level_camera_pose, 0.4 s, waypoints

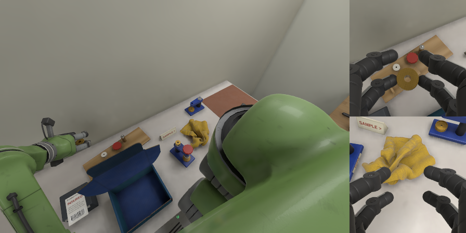R 283 600 454, -59 71 39, 55 0 83, 40, tips 18 -28 146, 18 28 147, -18 28 147, -18 -28 147. L -361 455 268, -10 71 69, 99 0 14, 24, tips 18 20 147, 18 -20 146, -18 -21 147, -18 21 147. Base. Head -40 50. Camera 1659, 0 77 64, 100 0 0
R571650363441571539555500583040t500500500i500500500m500500500r500500500 L410614317490571569599500514024t500500500i500500500m500500500r500500500 B500500500 E500500

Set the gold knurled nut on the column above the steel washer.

Rt500500501i500500499m500500499r500500499 L410614317490571569599500514025m500509497r500490497 B501483497
